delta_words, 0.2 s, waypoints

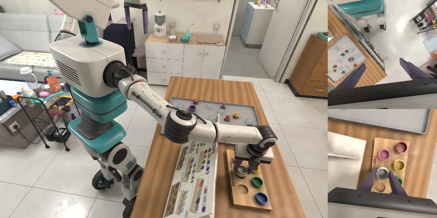R 343 716 455, 2 99 14, 98 0 -18, 48. L -159 313 1140, 0 100 0, -77 0 64, 128. Base. Camera 781, 0 63 78, 100 0 0

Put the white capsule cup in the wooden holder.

R down 12 tipaway 0 close 12 L right 0 B500500500
